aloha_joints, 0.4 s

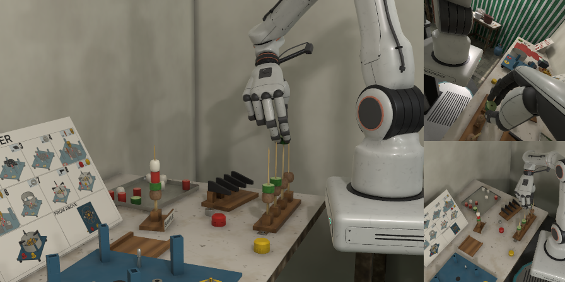R joints 53 11 113 -125 -111 81, 292 -224 213, -20 5 -98, 16 99 2, 22, tips 21 44 177, 34 87 178, 9 88 178, -14 58 87, -31 56 78. Torso joints 530. Base. Camera 278 1291 522, 13 -97 -21, -99 -13 0
[0.917, 0.190, 1.977, -2.178, -1.935, 1.405, 0.16, 0.021, 0.044, 0.177, 0.034, 0.087, 0.178, 0.009, 0.088, 0.178, -0.014, 0.058, 0.087, -0.031, 0.056, 0.078, 0.530, 0.000, 0.000, 0.000]

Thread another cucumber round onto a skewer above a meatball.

[0.919, 0.304, 2.033, -2.281, -1.712, 1.242, 0.05, 0.021, 0.049, 0.175, 0.034, 0.085, 0.178, 0.009, 0.086, 0.178, -0.014, 0.058, 0.087, -0.030, 0.057, 0.079, 0.530, 0.000, 0.000, 0.000]
